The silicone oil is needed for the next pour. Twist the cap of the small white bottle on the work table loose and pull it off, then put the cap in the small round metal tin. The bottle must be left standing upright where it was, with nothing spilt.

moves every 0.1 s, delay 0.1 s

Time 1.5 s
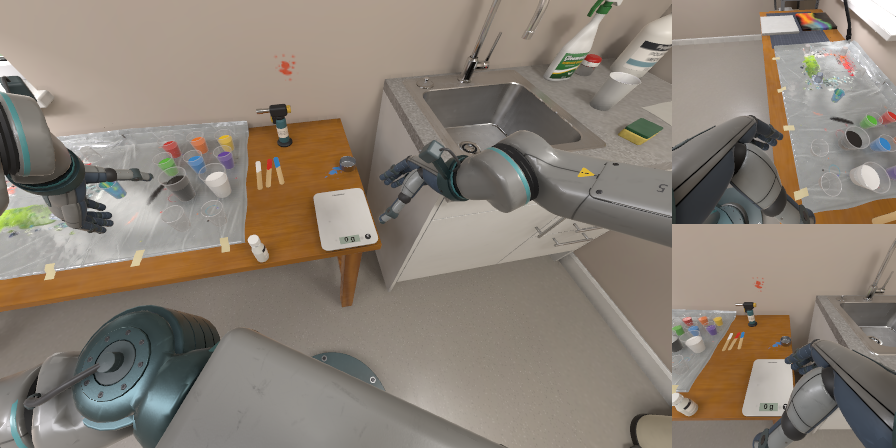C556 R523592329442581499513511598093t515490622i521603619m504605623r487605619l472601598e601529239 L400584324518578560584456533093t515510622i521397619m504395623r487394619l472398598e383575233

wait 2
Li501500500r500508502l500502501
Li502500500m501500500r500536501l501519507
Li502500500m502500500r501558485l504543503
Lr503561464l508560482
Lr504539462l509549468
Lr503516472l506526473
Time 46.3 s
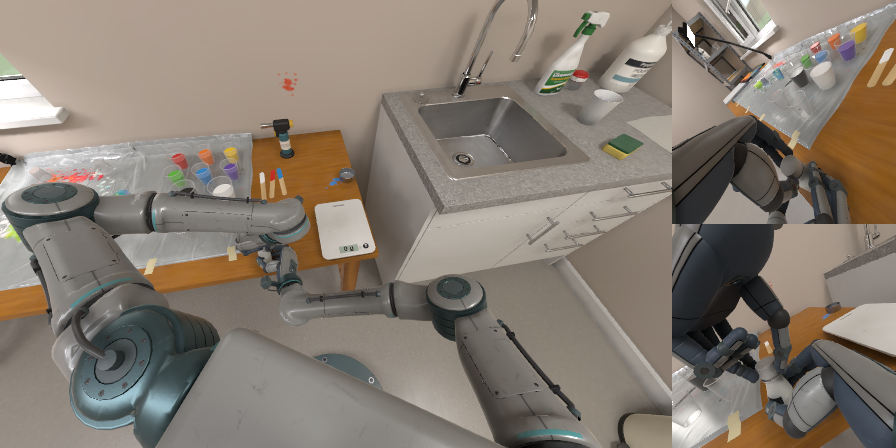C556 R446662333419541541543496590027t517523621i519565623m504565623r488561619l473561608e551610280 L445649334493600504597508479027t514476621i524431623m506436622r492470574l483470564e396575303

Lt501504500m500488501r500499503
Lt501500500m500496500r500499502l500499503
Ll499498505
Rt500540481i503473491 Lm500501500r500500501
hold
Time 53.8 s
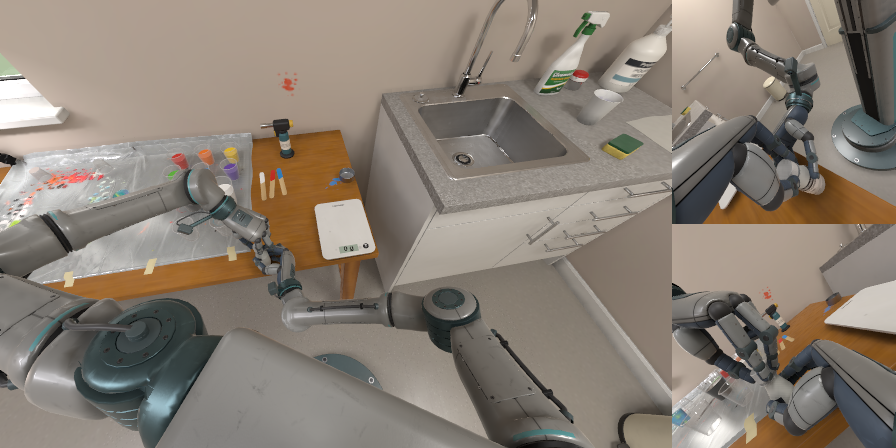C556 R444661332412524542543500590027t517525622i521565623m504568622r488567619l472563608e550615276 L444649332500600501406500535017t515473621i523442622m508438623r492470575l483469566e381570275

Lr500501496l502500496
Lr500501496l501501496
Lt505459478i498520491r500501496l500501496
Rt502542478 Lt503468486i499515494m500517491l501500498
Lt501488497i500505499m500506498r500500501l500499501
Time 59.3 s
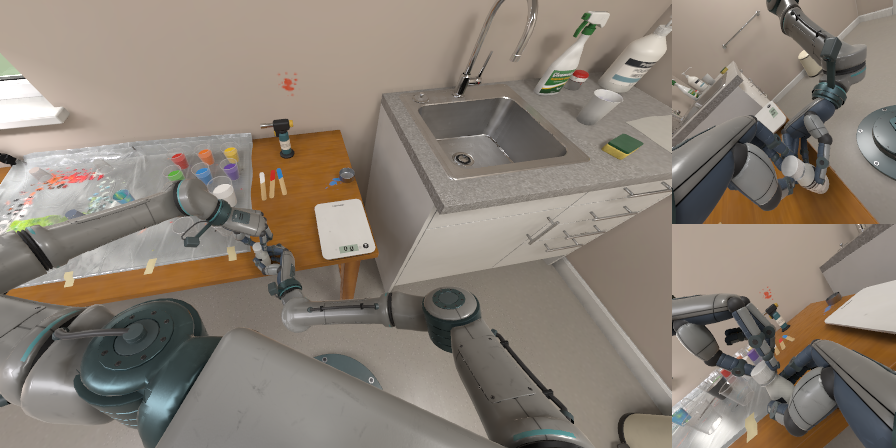C556 R444661332412524542543501590027t515525622i520565623m504568623r488568619l472563608e550615277 L444649335500600500401500487009t509469620i527439623m504450619r492472565l483469557e380568266

L500499500500480500500i493525491m501509495
L501499500500480499500t516459476i486533485m500512496
L500499500500481499500t516462478i485535484m499512495
L500499500500481500500t517462478i490534485m499511495
Rr501492498 L501499499499480500500t519461477i491533485
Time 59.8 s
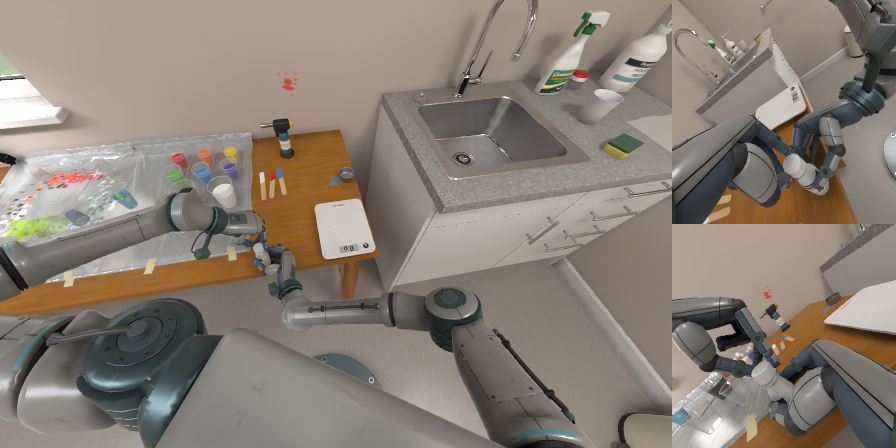C556 R444661332412524542543501590027t514525622i520565623m504568623r488568620l472563608e550615277 L444649335500600501412501452001t508465620i526440622m505459617r492472565l483469557e379564259

L501499499499480500500t519458474i491532484m499511493e502487495
Rt507543478i500476492r500493498 L501500499499482500500t512459475i492527488
L501500499500486499500
L500501498500491500500t505471481m498509494
L499502498499493500500t506476484i494519490m498508495r500500498e499503494
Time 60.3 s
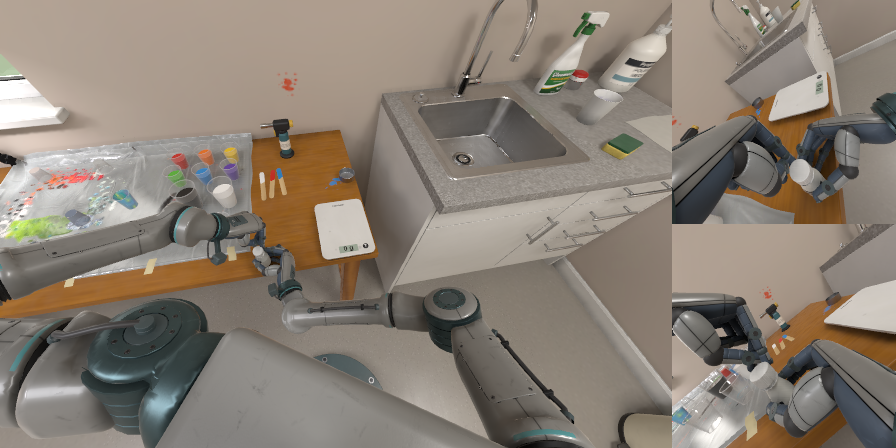C556 R444661331412524542543500590026t516523622i525561622m505567622r488568619l472563608e550615276 L444649335501600501430501429000t515447615i524450620m505464615r492472565l483469557e380560257

L499501498499494500500e498512490
L498501498499495501500i493520490e498520487
Lt506476482m499509494
Lt506476483
hold
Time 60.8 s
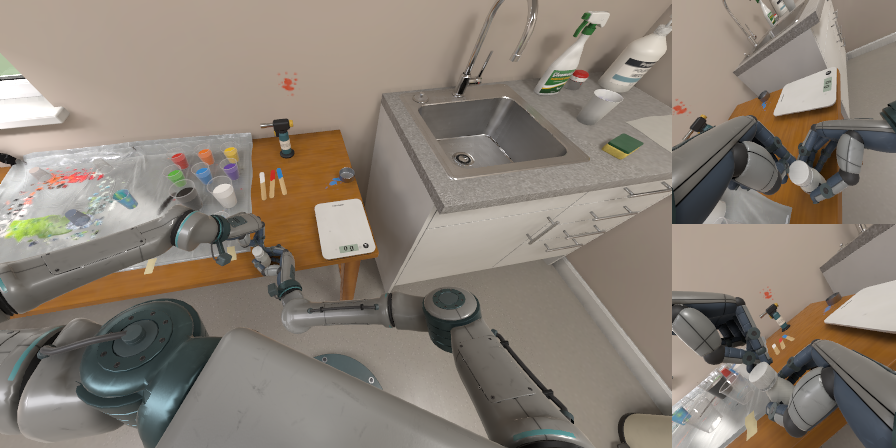C556 R444661331412524542543500590026t516523622i525560622m505566622r488568619l472563608e550615276 L443648335500600501436501423000t515447616i524450620m505463616r492472565l484469557e379566253

R500500501500500500500t504545477m499489496r500494499 L500500501500500500500
Lt507476483i494519490m498508493
R499501501 L499501500m497508492
Ri495478492r501493498 Lt507477483
Li496519490m497507492
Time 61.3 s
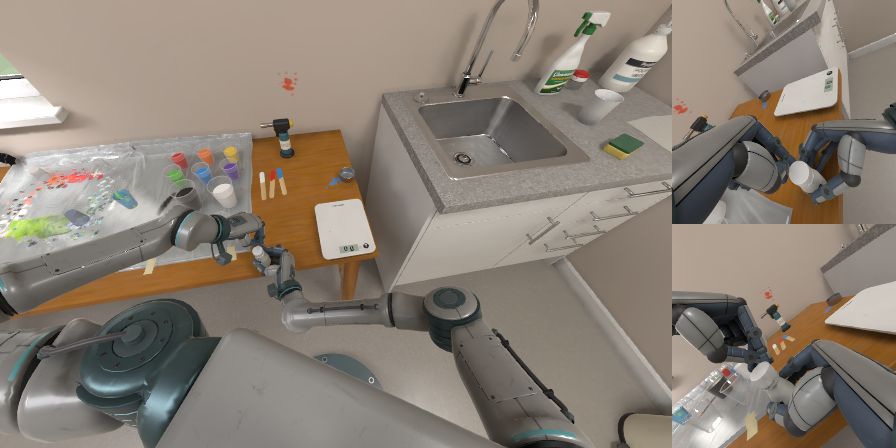C556 R444661331412524542543500590026t515524622i523561623m504567622r488568619l472563608e550615276 L443648335500600501436501423000t515447616i523450620m504463615r492472565l484469557e379566253

R500502501 Lt506482487i497516492m498504495r499500496l500500498
Lt504489493i498513494m498500498l500500497
L499500500t503497498i502508497m501496501r500500496l500500497
L499498502499501501500t503504501i507503499m499491504r500501497l500500498
L500494503t502510504i509498501m499487507r500500498l501500500
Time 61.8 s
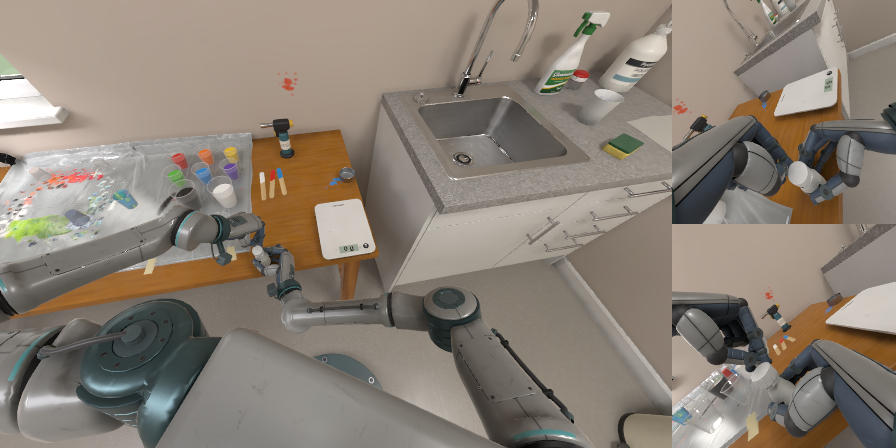C556 R444661331412524542543500590026t514524622i519562623m504567622r488568619l472563608e550615277 L443648335500600501436500423000t515447615i525450620m505462613r492472561l483469553e379566253

L500491502r499499502l501500504
Rt505543478r501494499 L500489499500504500500t498514505i501497501m496493504r500499502l500500504
L499490496500510500500t498523506i501492502m498484505r499499507l500499510
L499492492500515500500t498533505i502477504m498470504r499498512l500500510
L499496489500518500500t498529503i501475503m500474502r499498509l500499509
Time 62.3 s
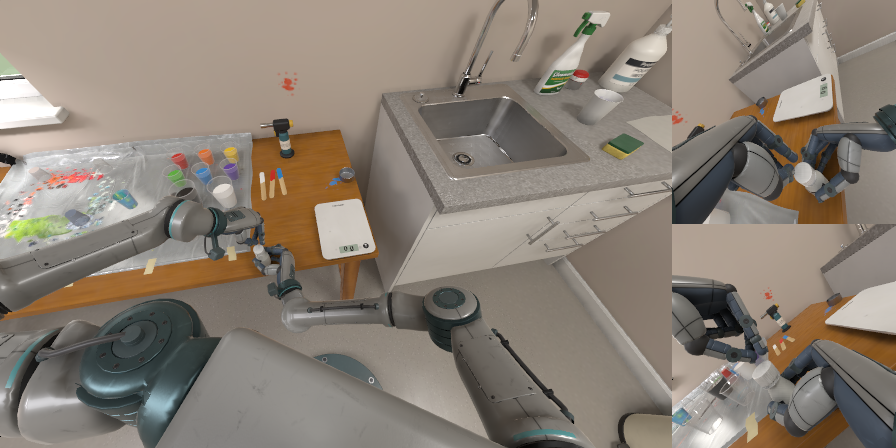C556 R444661332412524542543500590026t515525622i519563623m504567622r488568619l472563608e550615276 L443643334500600500426500433013t514469622i529440622m501441621r492471570l483469561e379565251

L500499490500522500500t500517500i500480501m502479500r500499505
L499501495500527500500t500507500i499490500m502490500r500499503
L499501500500533500500t501501500i497496500m502495501r500499503l500499502e499507523
Rt503542478i501476491m501488495 L499501501500540501500i497499500m502499501r500499503l500499502
L499501501500544501500t501499500i497501500l500499504
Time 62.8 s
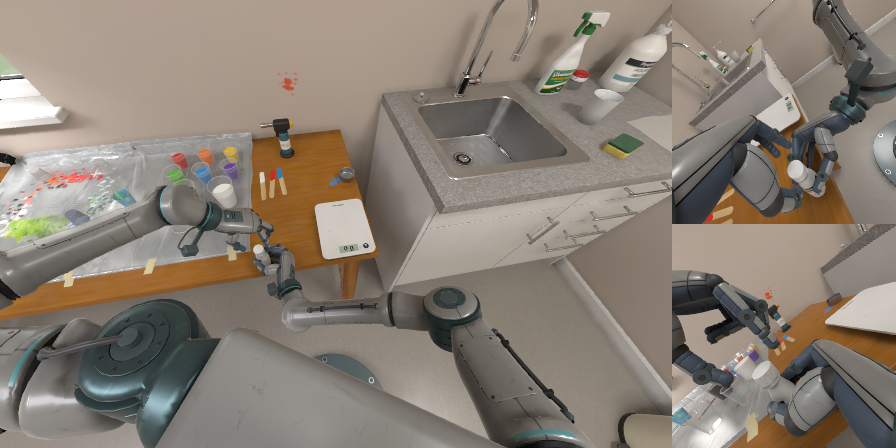C556 R444660332412524542543500590025t515525622i521563623m504567622r488568620l472563608e550615277 L443642331499600500402499482050t514485622i527420624m504420622r491469577l482468567e379568258

L499501501500546500500m501501501
L499501501500546500500t500499500
L499501501500545500500i499501500
Rt503543478i493477491r500493498 L499501501500546501500t500499500l500500501
L499501501500546501500i499501499m501501500
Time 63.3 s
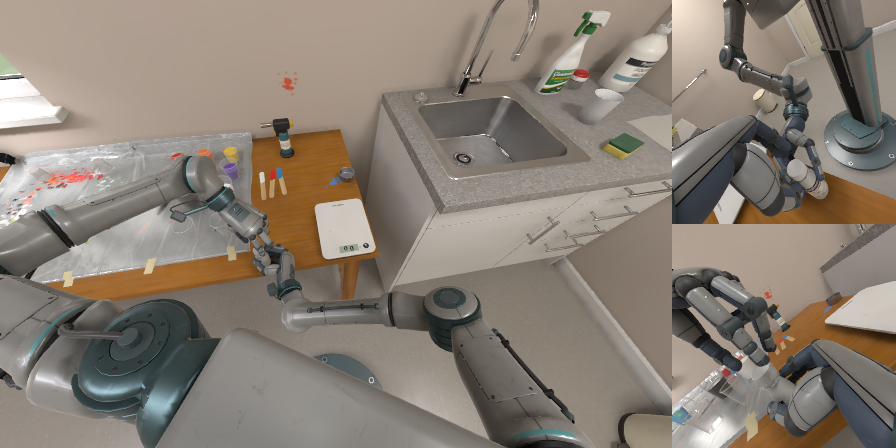C556 R444661331412524542543500590024t515524622i527560622m504567622r489568620l472563608e550615277 L444642331500600500422500563047t515484622i525421624m505421623r492469578l482468570e383573280

L499502501500540501500
L499501501500532501500
Ri493476490r500494499 L499501501500521501500
hold
L499501500
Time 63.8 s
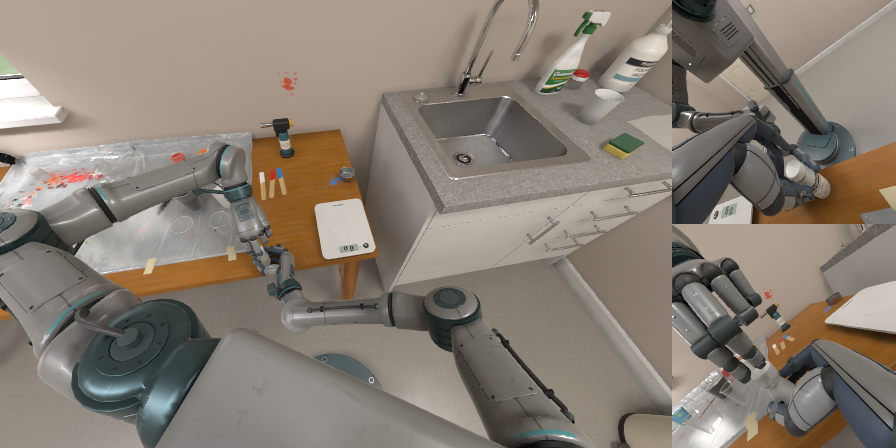C556 R444661331412524542543500590025t515525622i524561622m504567622r489568619l472563608e550615277 L444642331500600499461500592046t515484622i524422623m506422622r492469579l482468570e387575290

hold
hold
hold
R500503501498500499500 L500501501t500501500m500499500
R499503501496500498500 L500503502t501494499i499504500m500503500r500500498l500500499
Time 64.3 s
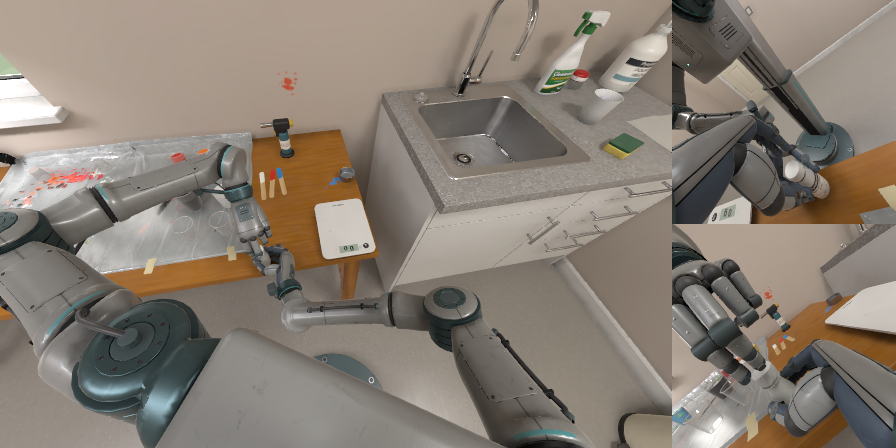C556 R444661332412525541543501590025t514525622i524561622m504567622r488568620l472563608e550614277 L443642331499600500461500592046t515484622i524422623m506422623r492469579l482468570e387575290

R499503502495500497500 L500504503500501500500t500498500i500501500m500501500r500500499l500500501
R499503503495500496500 L500505503t501492499i500504500m500504500r500501498l500500499
R498503502496500497500 L500505503500500500500t500501500i500499500m500499500r499500500l500500501
R499504501496500497500r500493498 L500504503
R500504501 L500503502
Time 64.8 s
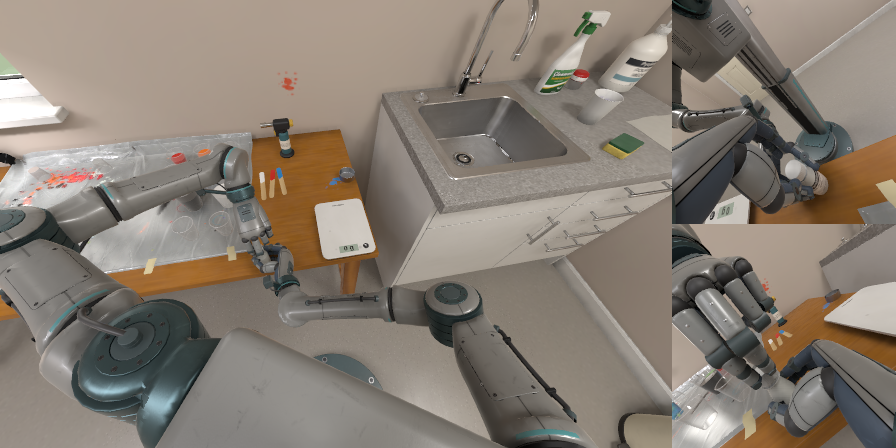C556 R443661333414532539543506590025t514525622i524561623m504567622r488568620l472563608e550612278 L444644332499600500461500592041t515480621i524424623m506423623r491469578l482468570e388576292

R500505500 L500503501i500499500
L499502501r501500500
L499501501
hold
hold
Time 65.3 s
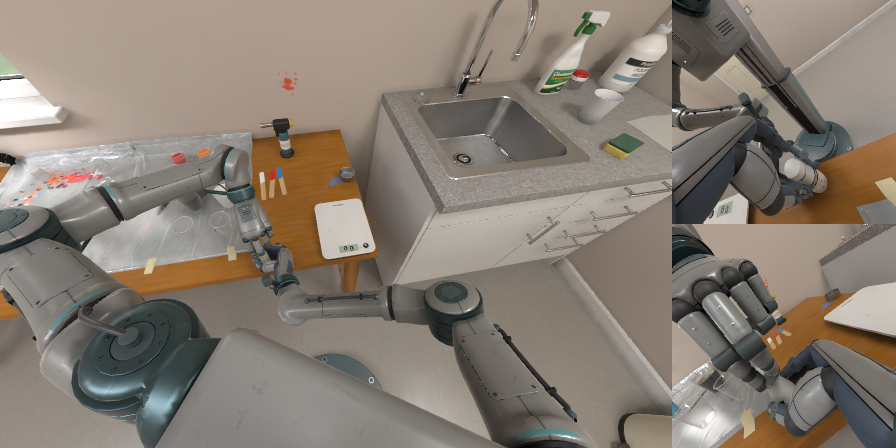C556 R443661333414533539543506590025t514525622i524561622m504567622r488568619l472563608e550612279 L443645333499600500461500592043t515481622i524423623m506423623r492468578l482468570e388576292

L500504501t500498500i500501500m500501500
L499508501t500493499i500503500m500503500r500501497l501500498
L499509501t500496500i500504500m500504500r500500499l500500501
L499507501t500498500i500501500m500501500l500500501
Lt500494499i500503499m500503499r500501498l501500499
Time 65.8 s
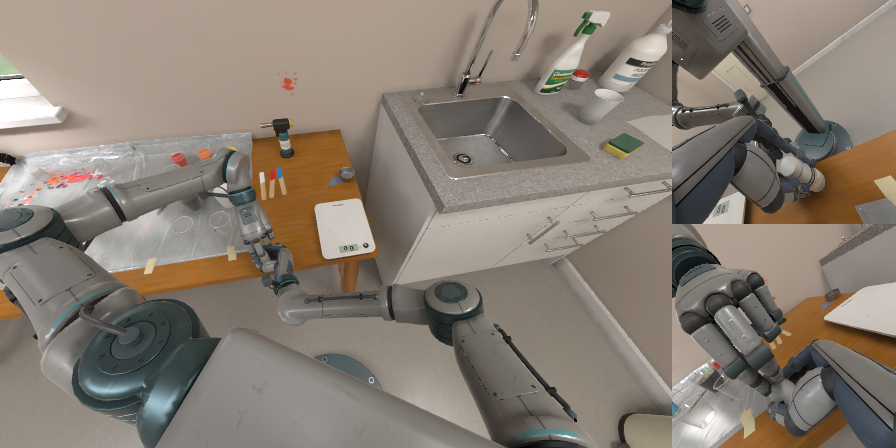C556 R443661333414533539543506590025t514525622i524561622m504567622r488568619l472563608e550612279 L443648333499600500461500592035t515477621i523427623m506426623r492468578l482468570e389576293

Lt500500501i500501500m500501500r499500500l500499501
Lt500496499i500503500m500503500r500501498l501500499
Lt500498501m500503501r500500501l500499502
L500501501i500503500m500504500
Lt500498501i500503500m500504500
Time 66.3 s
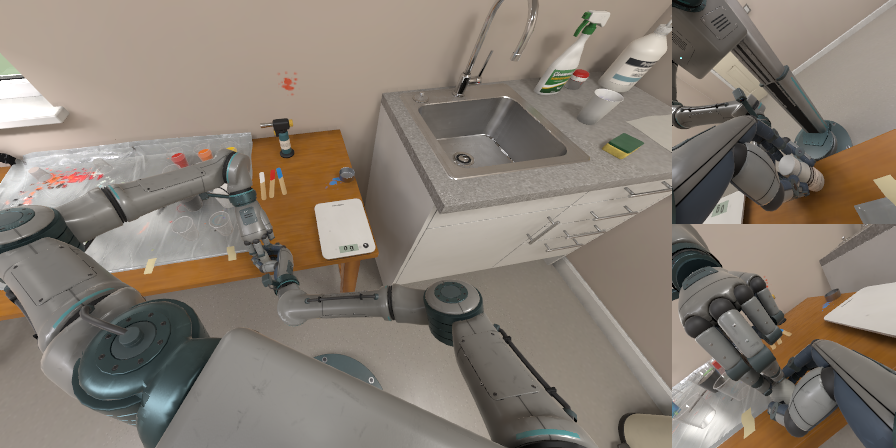C556 R443661333414533539543506590025t514525622i524561622m504567622r488568619l472563608e550612279 L443648333499600500461500592028t515473622i523430623m506430623r492469578l482468570e389576293

Lt500497500i500503500m500505500
Lt500496500i500503500
Lt500501500i500503500m500504500
Li500502500m500505500
Lt500496499i500500499m500501500l501500500
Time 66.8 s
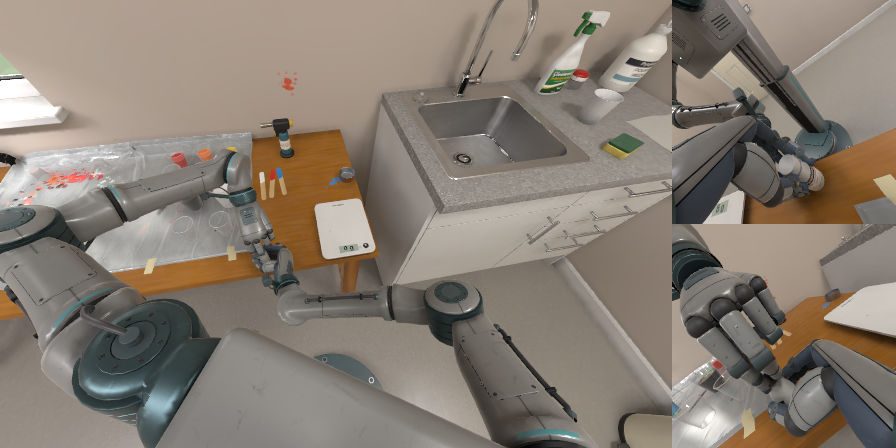C556 R443661333414533539543506590025t514525622i524561623m504567622r488568619l472563608e550612279 L443648333499600500461500592023t515473622i524433623m506435623r492469578l482467571e389576293

Lt501489497i500502500m500502499r500501497l501501498
Lt501488497i499503499m500503498r500501496l502501496
Lt500494499i500503500r500501496
Lt500494498r500501496l502501496
Lt500493498i500504500m500504499r500501496l501501496
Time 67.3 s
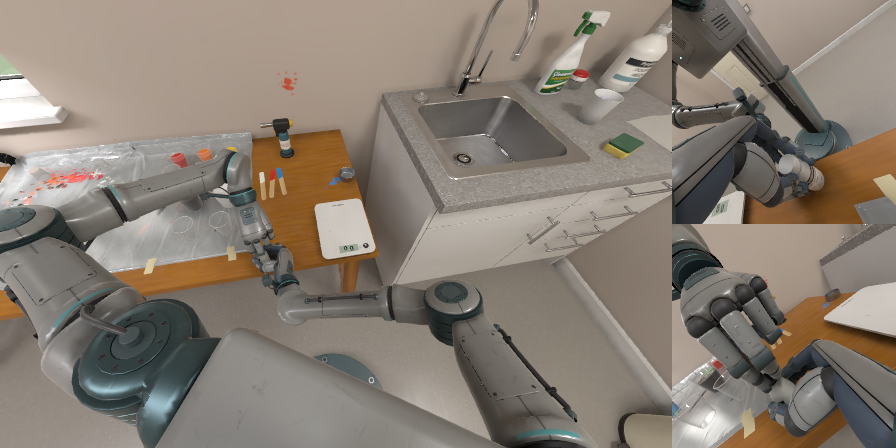C556 R443661333414533539543506590025t514525622i524561622m504567622r488568619l472563608e550612279 L443648333499600500461500592021t515471622i524433623m506435623r492470574l483469566e389576293

Lt501491497i499504499r500501496l501501496
Lt501493498i499503499m500503499
L500500501t500498500i500501500m500501500r500500501l500500501
L501500501t500501500i500499500m500499500r500499502l500500502
Rm501487495r501494499 Lt500503500i500497500m500497500r500499502
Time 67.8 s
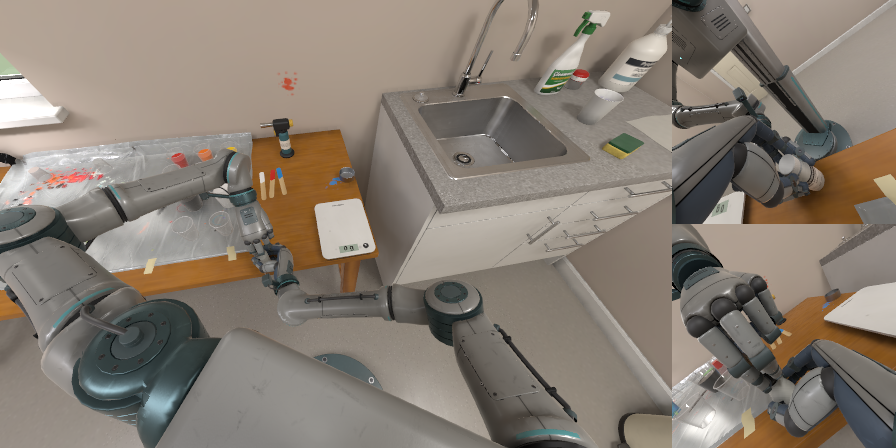C556 R443661333414533539543506590025t514525622i524561622m504567622r488568619l472563608e550612279 L444648333499600500461500592022t515471622i524432623m506435623r492471573l483470564e389576293

Lt500504500i500496500m500496500l500499502
hold
Rm501488496 Lt500494500i500505500m500505500r499499504l499498506
Lt500494500i500505500m500505500
Lt500494500i500506500m500505500
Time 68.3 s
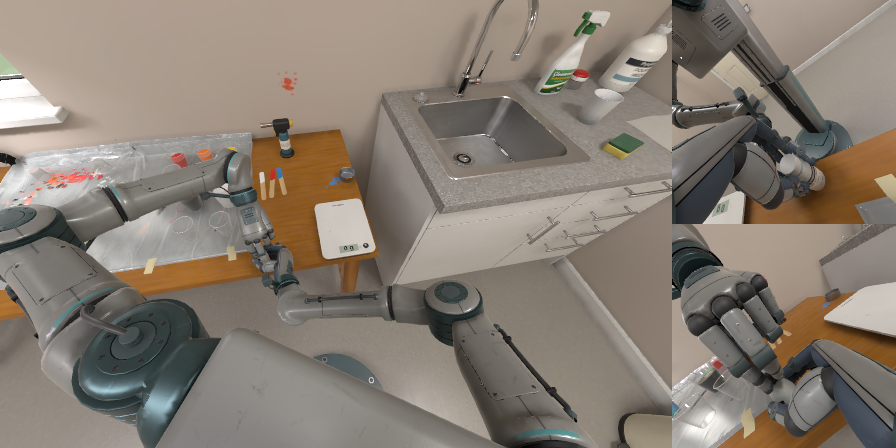C556 R443661333414533539543506590025t515525622i524561623m506567622r489568619l472563608e550612279 L444648333499600500461500592022t515471622i524432623m506435623r491469577l482468569e389576293

Rm500489496r501493498 Lt500500499i500501500m500505500
Lt500496498i500503499m500502499
Lt501491497i499505499m500503498r500500498l501500499
Rt504543478m499490496r500495499 Lt501486496i499507499m499505498r500501496l501501496
Lt501489497i499506499m500504498l502501496
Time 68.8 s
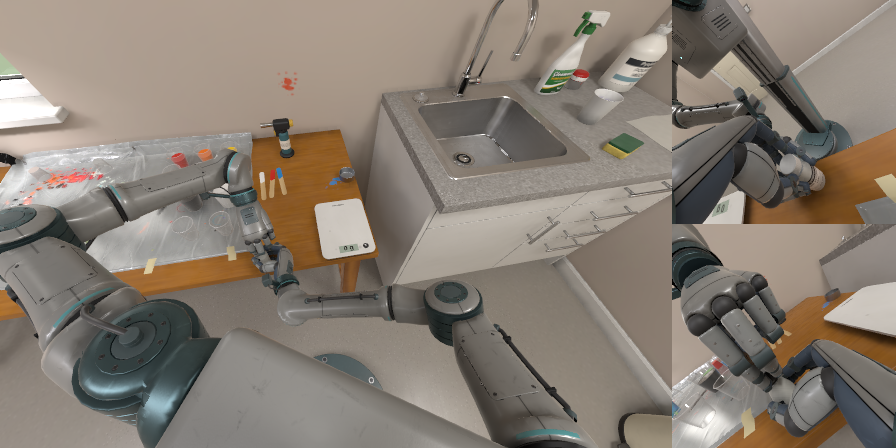C556 R443661333414533539543506590025t515525622i524561623m506567622r489568619l472563608e550612279 L444648333499600500461500592020t515470622i524433623m506437623r491469577l482468568e389576293

Lr500501496l502501496
Lm500504498r500501496l502500496
Lt501489497i499507499r500501496l501501496
Lr500501496l501501496
Lr500501496l500501496
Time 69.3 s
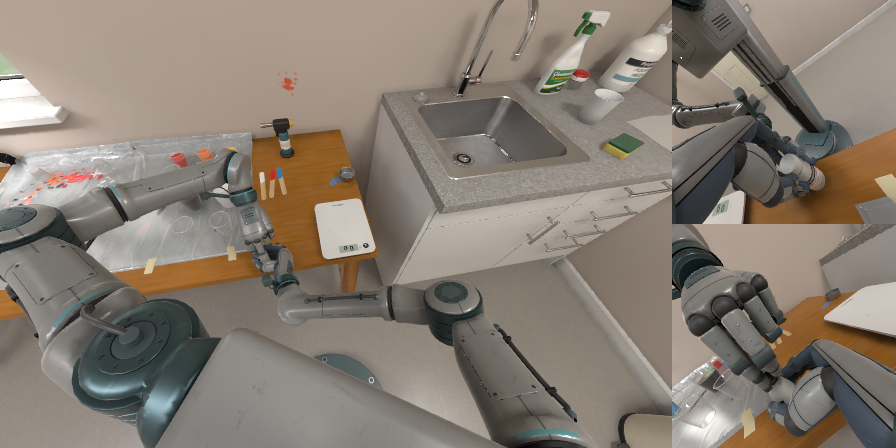C556 R443661333414533539543506590025t515525622i524561623m506567622r489568619l472563608e550612279 L444648333499600500461500592019t515470622i524434623m506437622r491471572l484470561e389576293

Lt502485495i499509498m500506498r500501496l500500498
Lt503474489i498515496m499512495r500501496l500499499
Lt505463481i497521493m499518492r500500496
Lt506463480i497521493l500499499
Lt506462480i496522493m499517492r500500497
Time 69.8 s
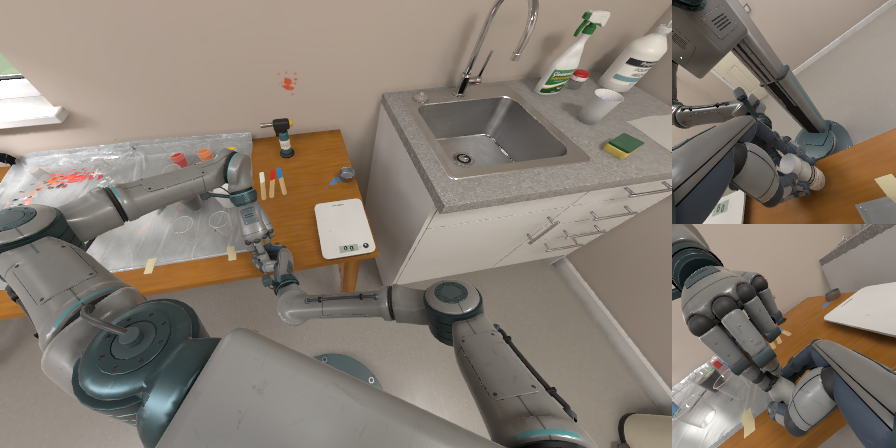C556 R443661333414533539543506590025t515525622i524561623m506567622r489568619l472563608e550612279 L444648333499600500461500592017t515469622i524434623m506439622r492471567l483469558e389576293

Lt506460478i496524492m499518491r500500496
Lt507459476m499519490
Li497525491
R501505501 Ll501500500
L499501501
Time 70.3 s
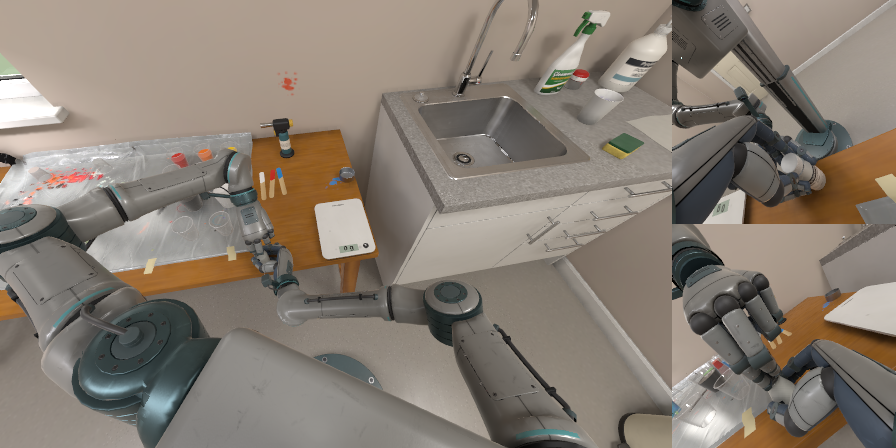C556 R443661333414533539543506590025t515525622i524561623m506567622r489568619l472563608e550612279 L444648333499600500461500592017t516469622i525435623m509439622r492472565l483469557e389576293

hold
Lt504467484i497518495m496515493
L498501500t501488496i499506499m498505498r500500499
L497501500t500501500i500499500m501499500r500500501l500500501
L497501500t500504500i500497500m502497500r500500501l500500501
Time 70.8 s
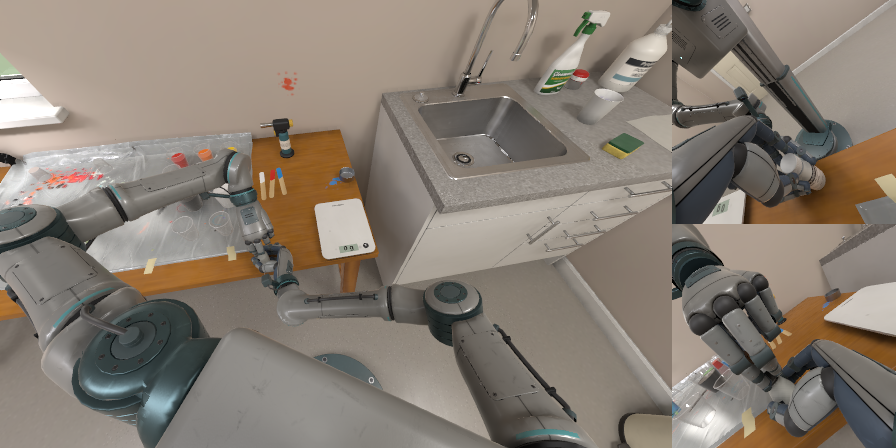C556 R443661333414533539543506590025t515525622i524561623m506567622r489568619l472563608e550612279 L444648333499600500461500592019t516470622i525434623m508438622r492472565l483469556e389576293

Lt500505500i500496500m502496500r499500500l500500501
Lt500507500i499493500m500492500r500500503l500500506
Lt499495500i499503500m497498501r499497512l499499514
Lt499494500i499507500m497500500r500497511
Lm498500500
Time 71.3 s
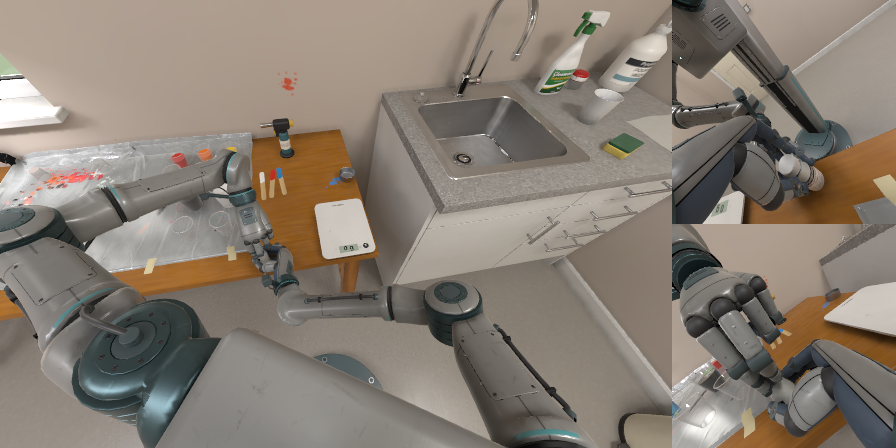C556 R443661333414533539543506590025t515525622i524561623m506567622r489568619l472563608e550612279 L443648333499600500461500592024t515471622i524432623m507433623r491470576l482469568e389576293

Lt500499500i500506499l500499503
L500500501t502483494i498510498m500508497r500500498l501500500
Lt504468485i497518495m499517494r500501496l501500497
Lt505466483i497519494m499517493l502501496
Lt505470486i497518495m499513495r500501496l502501496
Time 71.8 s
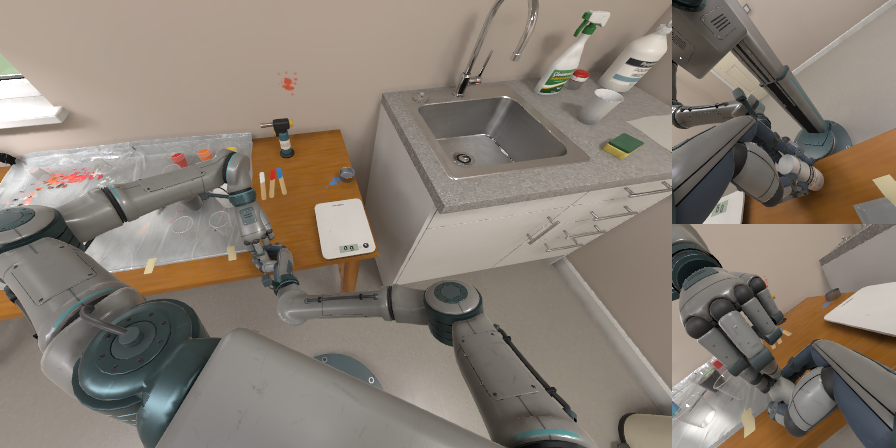C556 R443661333414533539543506590025t515525622i524561623m506567622r489568619l472563608e550612279 L443648333499600500461500592018t514469622i525435623m506436622r492469575l482469567e389576293

Lr500501496l502500496
Lr500501496l501501496
Lr500501496l501501496
Li497519495r500501496l500501496
Lr500501496
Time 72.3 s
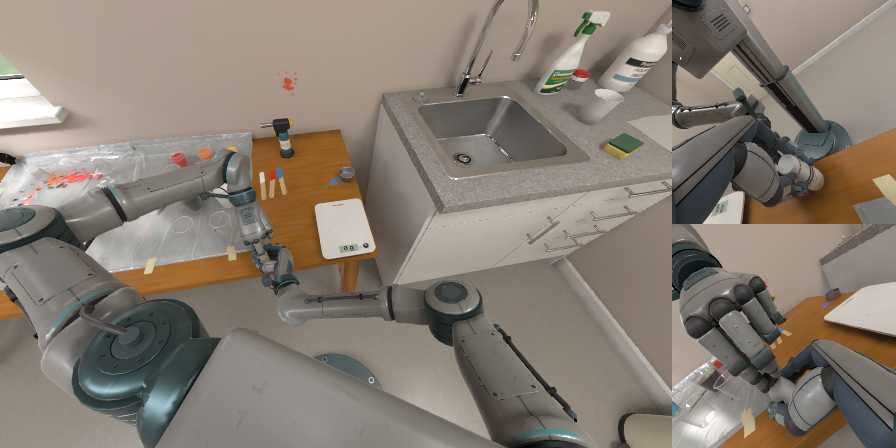C556 R443661333414533539543506590025t515525622i524561623m506567622r489568619l472563608e550612279 L443648333499600500461500592018t514469622i524435623m505436622r492471570l484470561e389576293

Lr500501496
Lr500501496l501499498
L500500500500499500500
L500500501500496500500r500500496
L500500501500492500500
L500500501500487500500t506468484i496519494m500514494
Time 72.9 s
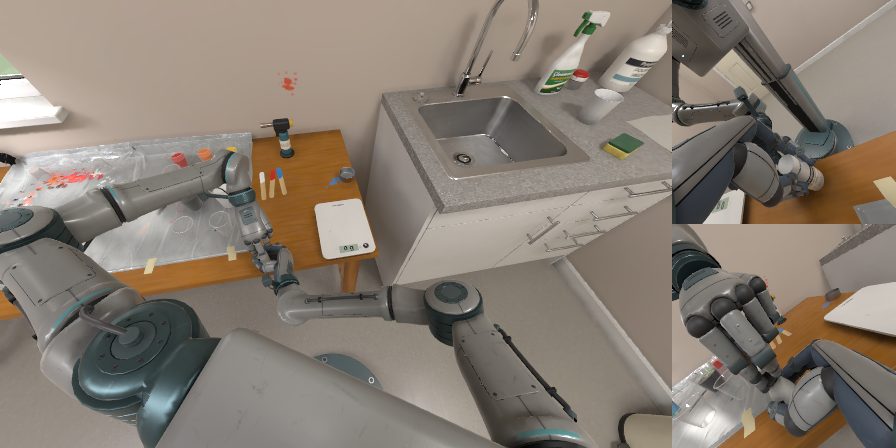C556 R443661333414533539543506590024t515525622i524561623m506567622r489568619l472563608e550612279 L443648333499600500456500590018t513469622i525435623m505436622r492472565l484469557e388576292

L500500500500482500500t507465481i495521493m500516493
L500500500500480500500t509462478i495523492m500518491
Rt505542478m500489496 L500500501500480499500t511460476i495524491m499520490
L500500501500480499500t513460476i496524492
L500500501500481500500t516460476i497523492
